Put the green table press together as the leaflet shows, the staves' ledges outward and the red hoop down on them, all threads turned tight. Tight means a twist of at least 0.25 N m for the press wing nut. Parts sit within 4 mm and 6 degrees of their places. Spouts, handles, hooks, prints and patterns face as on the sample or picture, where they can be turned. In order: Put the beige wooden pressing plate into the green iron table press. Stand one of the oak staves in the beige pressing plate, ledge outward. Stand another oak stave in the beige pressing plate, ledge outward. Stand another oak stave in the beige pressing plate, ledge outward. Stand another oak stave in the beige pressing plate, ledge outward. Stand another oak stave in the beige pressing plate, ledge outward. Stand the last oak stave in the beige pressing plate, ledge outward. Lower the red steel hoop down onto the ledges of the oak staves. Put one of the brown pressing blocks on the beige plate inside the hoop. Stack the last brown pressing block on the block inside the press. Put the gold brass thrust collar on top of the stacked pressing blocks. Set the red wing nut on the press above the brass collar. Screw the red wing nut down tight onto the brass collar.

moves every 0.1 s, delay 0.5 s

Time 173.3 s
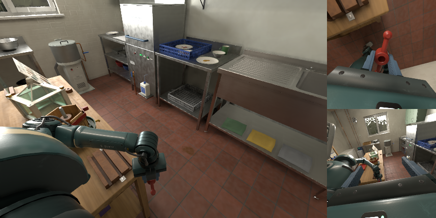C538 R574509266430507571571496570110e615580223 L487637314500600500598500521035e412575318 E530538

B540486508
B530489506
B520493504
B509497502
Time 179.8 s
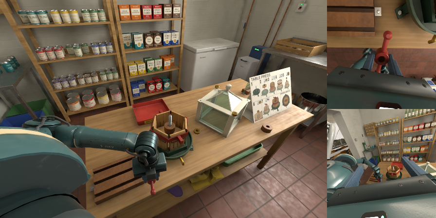C538 R574509266430507571571496570110e615579222 L486637314500600500598500521035e412575318 E530538

B521474564
B523471570
B525470575
B526468578
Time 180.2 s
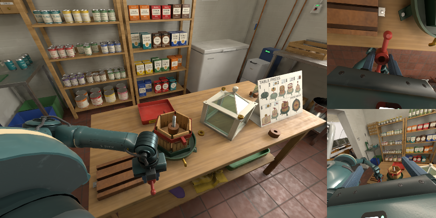C538 R574509266430507571571496570110e615579222 L487637314500600500598500521035e412575318 E530538

B527467581
B527466583
B527467583
B527468581
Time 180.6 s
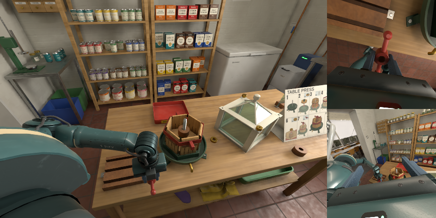C538 R574509266430507571571496570110e615579223 L487637314500600500598500521035e412575318 E530538

B526469578
B525470575
B523471570
B520474563
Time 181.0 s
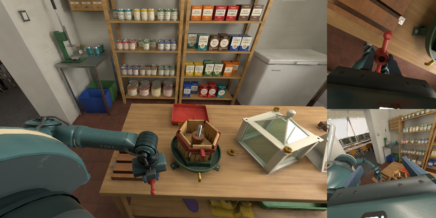C538 R574509266430507571571496570110e615579223 L486637314500600500598500521035e412575318 E530538

B518477555
B515481546
B512484538
B508489528
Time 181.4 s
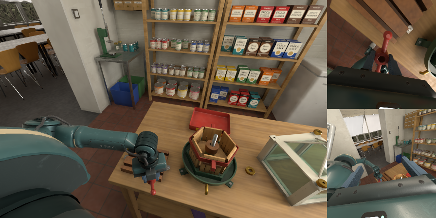C538 R574509266430507571571496570110e615579222 L486637314500600500598500521035e412575318 E530538

B505493517
B502497507
hold
hold
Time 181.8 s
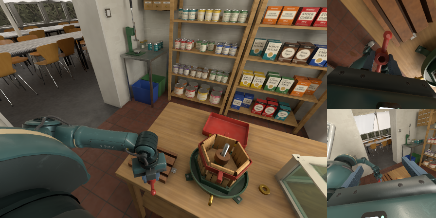C538 R574509266430507571571496570110e615579222 L486637314500600500598500521035e412575318 E530538

E498500
E482500
E454500
E419500
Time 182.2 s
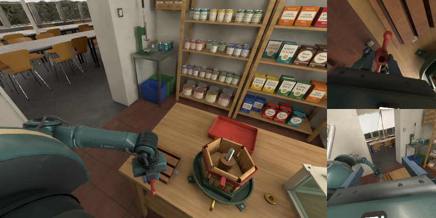C538 R574509266430507571571496570110e615579222 L486637314500600500598500521035e412575318 E530538

E389500
E370500
E367500
E381500
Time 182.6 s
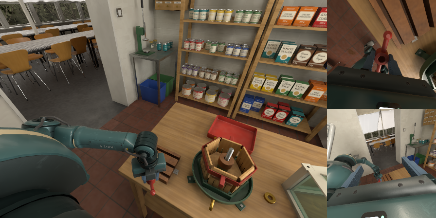C538 R573509267429507570570496571110e615579224 L485637314500600500597500523035e411575317 E529538

E410500
hold
hold
hold
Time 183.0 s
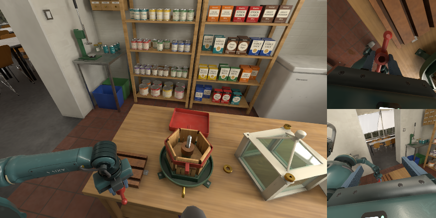C538 R552509293407507537537496593110e608579269 L453637302500600500581500558035e383575276 E506538

hold
hold
hold
hold
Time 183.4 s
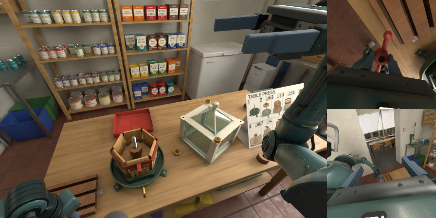C538 R520509309400507495495496600110e580579311 L426637276500600500549500587035e374575223 E482538

R506508503498503499500
R512518507497506497497
R519527510495509496500
R523533512494511495494
R527541515493514494500
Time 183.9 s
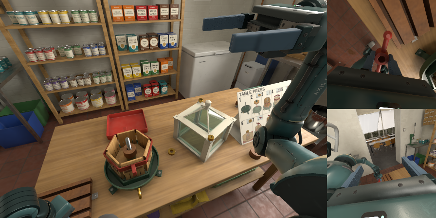C538 R518509310401507492492496600110e578579313 L425637274500600500547500588035e374575219 E480538

R531546517492516493500e516526461
R533548518491517492500e523524452
R534548517492516492496e524519449
R534547517492516492500e521516448
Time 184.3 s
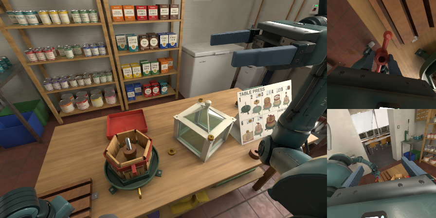C538 R524517313401511501502502600104e581584308 L425637274500600500547500588035e374575219 E480538

R533547517491516492496e516513452
R534548517491517492500e513509452
R534548517491517493497e510507454
R535548517492517493500
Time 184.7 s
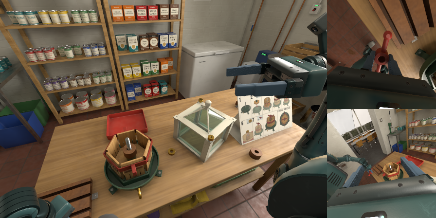C538 R537536320405522522525512596101e588595292 L425637274500600500547500588035e374575219 E480538

R535548516492516492497
R535548516491516492500
R535548516491517493497
R535548515491517493500
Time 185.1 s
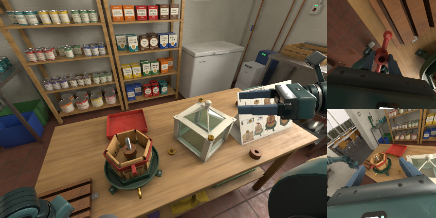C538 R551556328416535540549519585093e595601271 L425637274500600500547500588035e374575219 E480538

R535548515491516492496
R535547515491516492500
R535547515492517493500
R535547514492517493500e494503493
